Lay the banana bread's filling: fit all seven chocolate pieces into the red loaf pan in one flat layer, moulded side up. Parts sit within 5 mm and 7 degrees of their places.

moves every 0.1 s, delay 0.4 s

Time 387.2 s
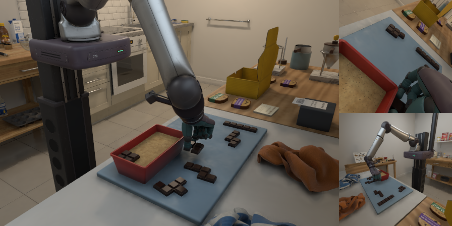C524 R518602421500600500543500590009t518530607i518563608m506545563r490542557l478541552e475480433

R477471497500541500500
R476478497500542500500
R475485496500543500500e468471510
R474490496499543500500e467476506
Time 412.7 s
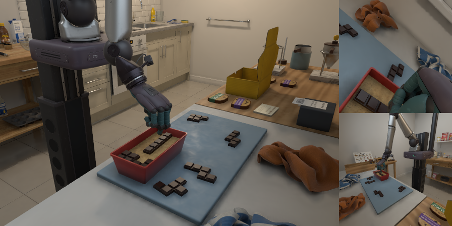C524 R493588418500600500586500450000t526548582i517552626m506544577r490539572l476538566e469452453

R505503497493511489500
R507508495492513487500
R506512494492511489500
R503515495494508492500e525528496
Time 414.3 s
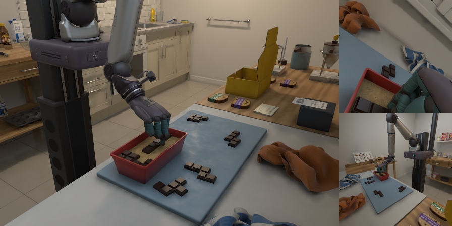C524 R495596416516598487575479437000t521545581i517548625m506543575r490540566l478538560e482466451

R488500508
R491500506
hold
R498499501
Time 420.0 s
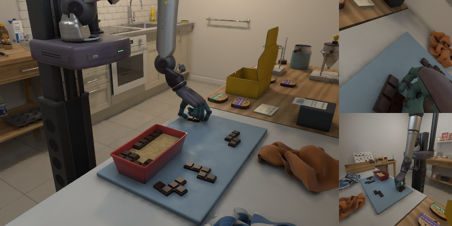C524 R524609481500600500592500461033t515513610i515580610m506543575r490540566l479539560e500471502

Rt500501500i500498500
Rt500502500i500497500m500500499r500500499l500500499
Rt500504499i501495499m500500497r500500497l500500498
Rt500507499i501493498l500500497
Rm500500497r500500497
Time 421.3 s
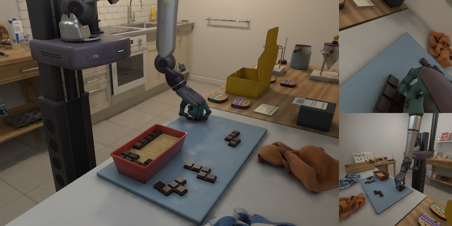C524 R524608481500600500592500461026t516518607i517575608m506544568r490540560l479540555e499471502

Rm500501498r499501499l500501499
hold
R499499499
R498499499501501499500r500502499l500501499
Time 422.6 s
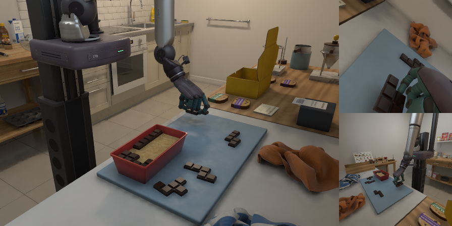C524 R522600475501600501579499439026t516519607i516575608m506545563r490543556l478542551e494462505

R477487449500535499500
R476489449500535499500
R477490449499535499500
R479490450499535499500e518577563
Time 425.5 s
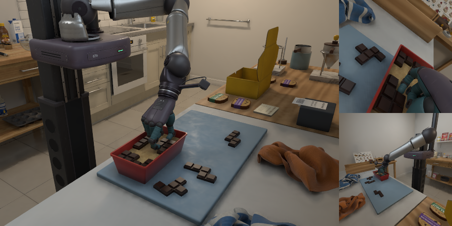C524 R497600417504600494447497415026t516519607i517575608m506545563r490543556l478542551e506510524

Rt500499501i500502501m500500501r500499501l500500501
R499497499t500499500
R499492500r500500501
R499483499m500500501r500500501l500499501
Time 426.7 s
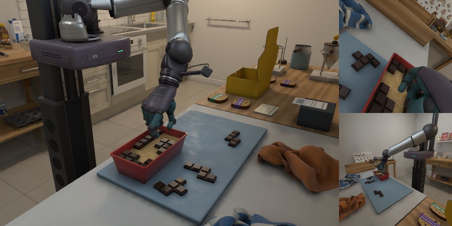C524 R497589417502600498447499415031t516515608i516579609m506544571r490542561l478540556e505504524

Ri500501500
Rt514507503i500507502m500500506r500500501
Rt539525501i501526507m498510531r500500517l501499506
Rt551546490i506550497m497553551r496526548l497507530
Rt539561474i507547491m498597528r493578546l487541544
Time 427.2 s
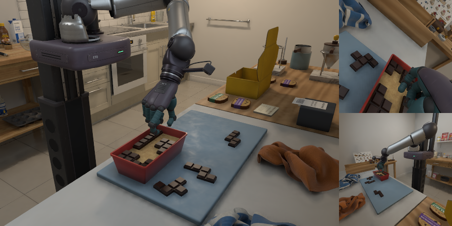C524 R497588417500600500447500415031t516515608i516579609m506543574r490540566l478540559e505502524

Rt507562466i509534483m500596493r492597514l479575523
Rt491544472i506515489m502557476r497575483l485573495
Rt484524485i503505495m501512491r500524488l494537487
Rt490506498i498491509m500492506r501504497l500510492
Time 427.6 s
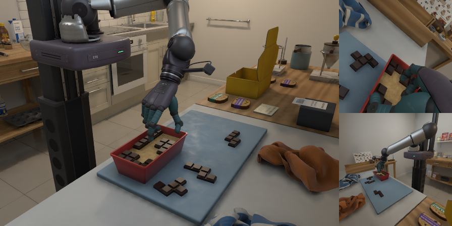C524 R497588417500600500447500415034t564547607i519619613m503573622r488551604l480542580e505502524

Rt494488510i491461525m499453520r501480512l501496504
Rt489472514i491430527m500412500r504430509l506464514
Rt479459509i495425514m502413467r506408475l515429497
Rt469458496i500446501m503447453r506431450l516431467
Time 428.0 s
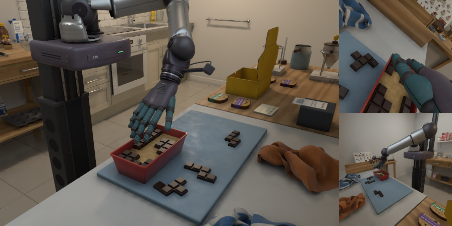C524 R497588417500600500447500415027t561602574i526641600m504648607r483637604l459617591e505502524

Rt476469495r503474455l505460460
Rt486483495i500491498r501497481l505491475
Rt494494497i500495499m500499494r500500494l504500492
R499499499500499500500i500498499l501501495
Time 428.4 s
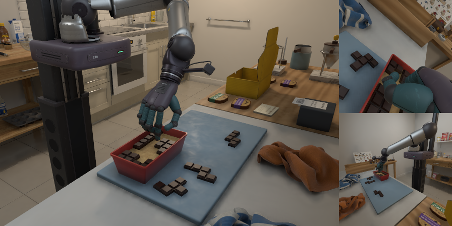C524 R497588417500600500447500415000t542569588i516565628m505551597r488550599l473560598e505502524

R498499498498494501500t498498499i500498499
R496499496496487502500
R493500494493480502500i500497499
R491502491491475503500
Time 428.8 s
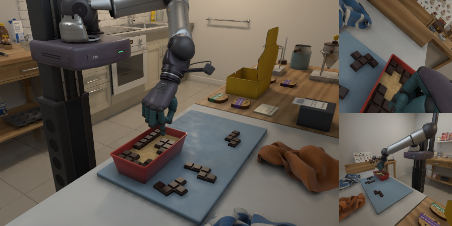C524 R497588417500600500447500415000t523545581i517549625m506544576r490540567l478538563e505502524

R489505489490474503500
R486508489490475503500i500500501
R488509491491479502500
R491510492492483501500i500502501
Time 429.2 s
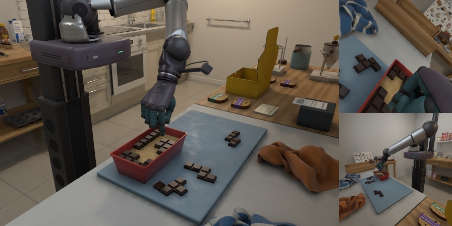C524 R496588415498600495461494408000t521544581i517547624m506544574r490540566l478539560e505500524

R497511495494487500500
R499512498
R500510500
R499508500
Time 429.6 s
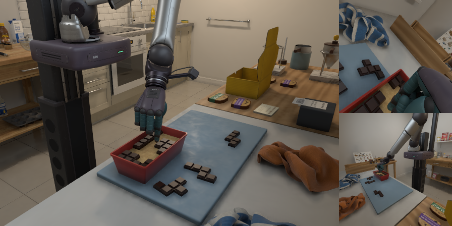C524 R492591411497599484488483402000t521544581i518546624m506544574r490540566l478539560e503481508

R500505501500500499500
R501503502
R503501505
R505500509
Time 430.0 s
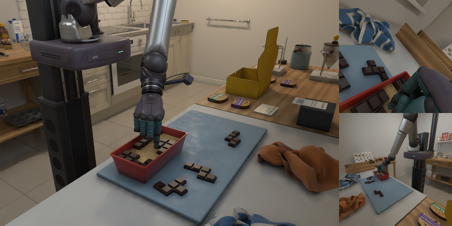C524 R492595410499598479497479402000t521544581i517548625m506544574r490540566l478539560e501474493

R507500511
R509499513
R510499512
R509499512
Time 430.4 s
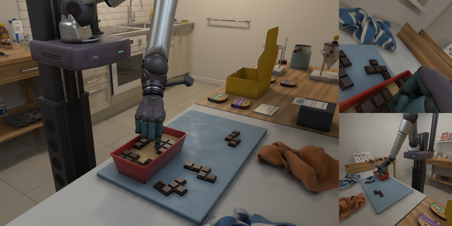C524 R493596411500598479497479402000t521544581i517548625m506544574r490540566l478539560e502476493

R507500510
R505500509
R504500505i500499500
hold
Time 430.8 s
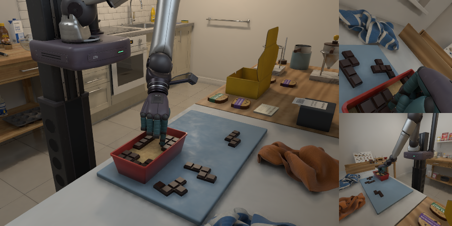C524 R496596416500598479497479402000t521544581i517549625m506544574r490540566l478539560e503477500

R499498500
R497495498
R496489497502500500500
R496484496506500500500
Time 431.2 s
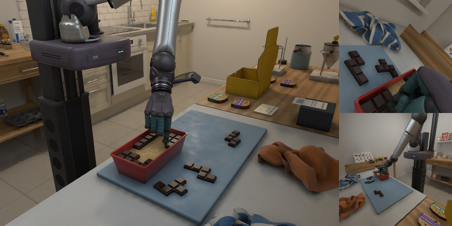C524 R499596418500598479497479402000t521544581i517548625m506544574r490540566l478539560e503479507

R497481496512500499500
R498481496517500499500
R498485497517500499500
hold
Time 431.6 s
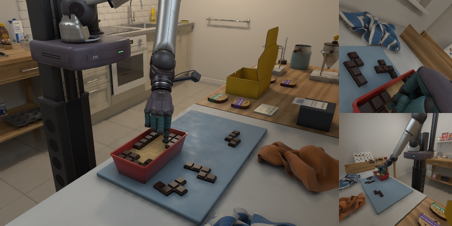C524 R498594418500598481497481402000t521544581i517548625m506544574r490540566l478539560e502478507

hold
R499499500
hold
hold
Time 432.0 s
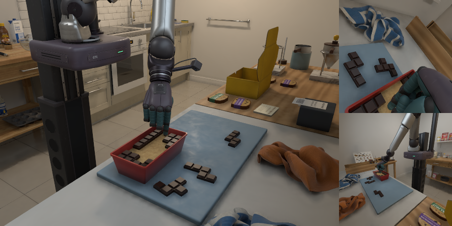C524 R498588418501600498497498400000t521544581i517548625m506544574r490540566l478539560e497467499

Rt500501502i499503501
Rt499499517i498517504
Rt497481538i497537504
Rt495458540i498545500l501500500
Rt496448523i500540495
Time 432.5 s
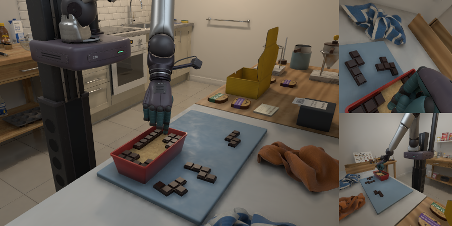C524 R498588418500600500497500400000t521544581i517548625m506544574r490540566l478539560e496465497

Rt498463505
Rt499482498
Rt499493498
hold
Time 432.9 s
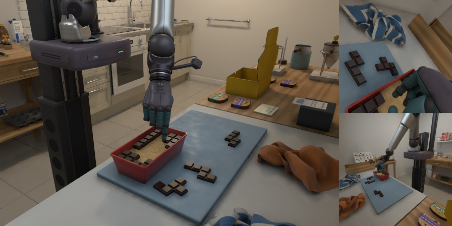C524 R498588418501600500497500400021t518527618i514582629m506544574r490540566l478539560e496465497

Rt500501500i500498501
R498500498500503500500t500515501i500483499
R499499495500506500500t500518497i500482499
R502498489500510500500t500515494i500487495
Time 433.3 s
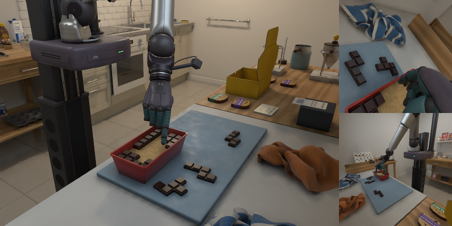C524 R498588418501600500497500400071t515489623i515606623m506544574r490540566l478539560e496465497

R505497482500513500500t501513486i501487484
R506498476500515500500t501511486i501489485
R506499473500516500500t501512490i501491490
R505500472500516500500t500508496i499499500
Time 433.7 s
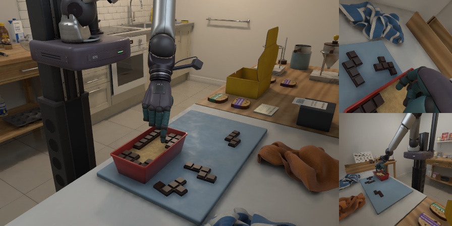C524 R498588417500600500493500400047t515504622i515588623m506544574r490540566l478539560e497467500

R505501472500515500500t500504498i500497499m500500499r500500499l501501499
R506503472500515500500t501503499i501494499m501500500r500500501l501500500
R506504471500514500500m500500501r500500501
R506505471500514500500m500500501
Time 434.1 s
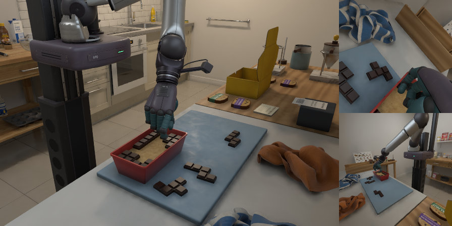C524 R500587409500600500476500403025t516519607i516575608m506544574r490540566l478539560e504485510

R506506471500514500500t500501500
R506508472500514500500t499499500i500499500
R506510472500514500500t499501499i500497499m500500498r500500498l500501499
R505512472500513500500t500501500i500501500m500500499r500500499
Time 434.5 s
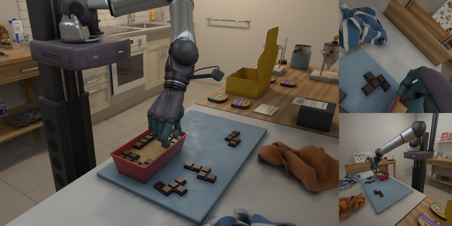C524 R503588399500600500459500409019t517523606i517570608m506544575r490540566l479539560e509498507

R505515474500513500500i500501500
R504519477500512500500m500500501r500500501e499530471
R504523480500511500500
R502525485500508500500
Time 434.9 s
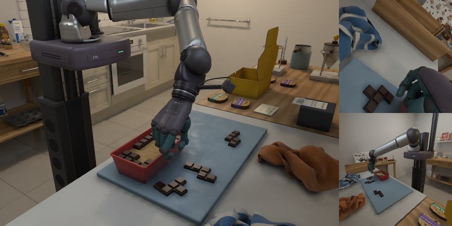C524 R505591390500600500444500417017t517524606i517568607m506544574r490540565l479539559e510508498

R501524490
R500517495
hold
R499503500
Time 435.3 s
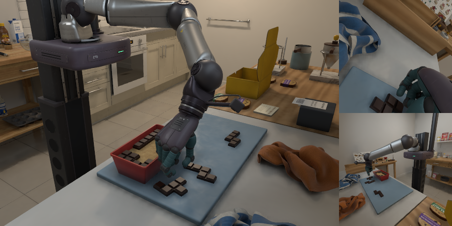C524 R507598382499600501433500426017t517524606i517569607m506544574r490540566l479540559e510518489

hold
hold
R499500500
R499504500499501499500
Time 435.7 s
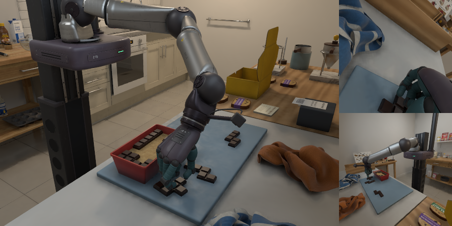C524 R507604380499600500431500427017t517524606i517569607m506544574r490540566l479540559e509523485

R500510500
R500515501
R500516500
R499513500
R498509500
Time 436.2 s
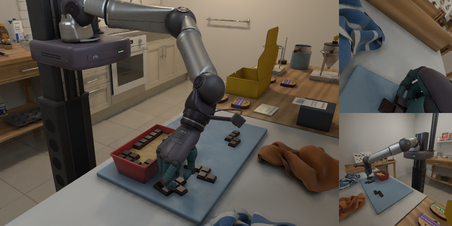C524 R507604380500600500431500427017t517524606i517569607m506544574r490540566l479540559e509523485

hold
hold
hold
Rt500505500i500496501
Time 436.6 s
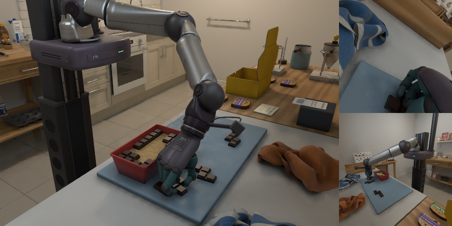C524 R508610380500600500431500428017t517524606i517569607m506544574r490540566l479540559e509526484

hold
Ri500496501
Ri501495500
Rt501501500
Rt500498500i500499500
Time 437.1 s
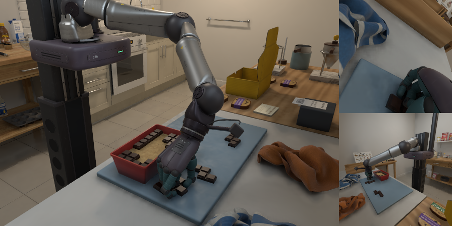C524 R508611380500600499431500428016t517525606i517568607m506544574r490540566l479540559e509527484

Rt500501499i500499499m500500498r500500499l500500499
Rt500504498i500497498m500500497r500500497l500500497
R499499500t501505498i501496498m500500497
R499496500t501506498i501494498m500500497r500500497
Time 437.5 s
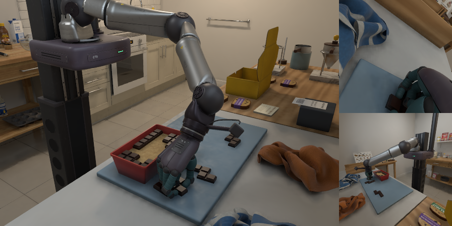C524 R508610380500600499431500428010t517529606i518564608m506544574r490540566l479540559e509527484

R499492500m500500497r500500497l501501498
R499488500m500500497l501501498
R498483500m500500497r500500497l501501498e501493503
R498480500t500505498m500500497l500500498e501492504
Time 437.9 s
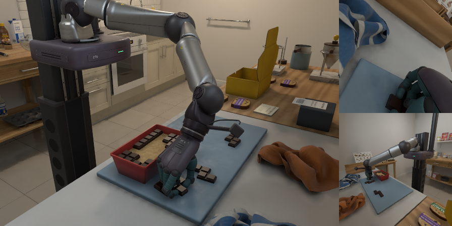C524 R508611380500600500431500428009t518529606i518564607m506544571r490540563l479540557e509527484

R498481500m500500497r500501497l500500498
R499488500
Rm500500497r500501498l500501498
hold
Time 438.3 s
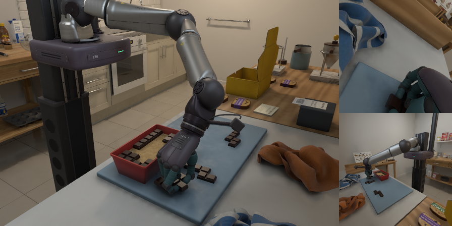C524 R508607380500600500431500428009t518530606i518563607m506544567r490540560l479541554e509525484

hold
R498486501500499500500m500501499r499501499
R496472503500498500500
R492454509500496500500
